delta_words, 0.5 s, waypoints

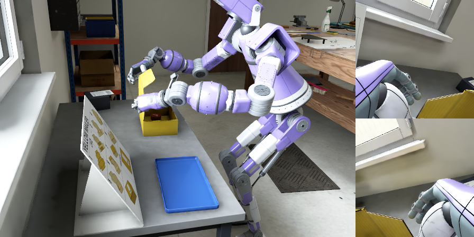R -190 483 1640, 11 59 -80, -99 -1 -15, 31, tips 15 24 124, 23 70 125, 6 70 125, -10 40 66. L -124 483 1286, -18 59 79, 98 1 22, 30, tips 15 -24 124, 24 -70 125, 6 -70 125, -10 -40 66. Base. Camera 655, 1 39 92, 100 -2 0

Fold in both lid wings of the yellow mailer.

R right 4 near 19 tipaway 0 close 1t500501500i500499500m500499500r500500500 L left 4 away 20 tipaway 0 close 1t500498500i500502500m500502500r500499499 B500500500
